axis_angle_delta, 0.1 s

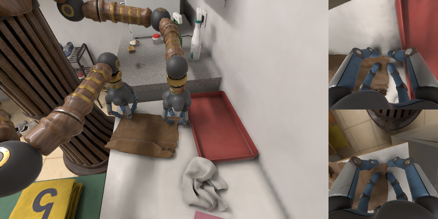R 442 -29 838, 0 -1 -100, 59 81 -1, 44, tips 0 -32 179, 31 0 179, 0 32 179, -31 0 178. L 702 15 838, 0 0 -100, 59 81 0, 43, tips 0 32 179, 32 0 179, 0 -31 179, -31 0 179. Base. Camera 834 -444 1419, -26 62 -74, 94 33 -5

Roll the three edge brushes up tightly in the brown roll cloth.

right position: 0.0 0.0 0.0; gripper: 4.0; thumb: 0.0 0.3 0.0; index: -0.3 0.0 0.0; middle: 0.0 -0.3 0.0; ring: 0.2 0.0 0.1
left position: 0.0 0.0 -0.1; rotation: 0.89 -0.46 0.01 0.1; gripper: 4.0; thumb: 0.0 -0.3 0.0; index: -0.3 0.0 0.0; middle: 0.0 0.2 0.0; ring: 0.3 0.0 0.0
base: 0.0 0.0 0.0
